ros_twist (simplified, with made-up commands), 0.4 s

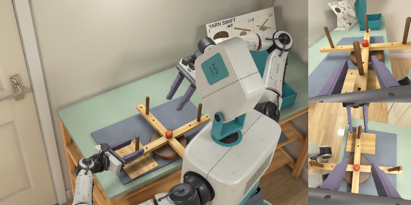R 378 -144 1018, 17 47 -86, 94 -33 0, 60. L 426 41 873, -8 -94 -33, -100 9 0, 60. Base. Camera -338 911 2284, 43 -56 -71, -77 -63 3

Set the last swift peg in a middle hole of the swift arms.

right_twist: {linear: {x: 0.000, y: -0.002, z: 0.014}, angular: {x: 0.00, y: 0.00, z: 0.00}}
right_gripper: {position: 0.060}
left_twist: {linear: {x: 0.012, y: 0.127, z: 0.090}, angular: {x: 0.00, y: 0.00, z: 0.00}}
left_gripper: {position: 0.060}
cmd_vel: {linear: {x: 0.000, y: 0.000}, angular: {z: 0.000}}
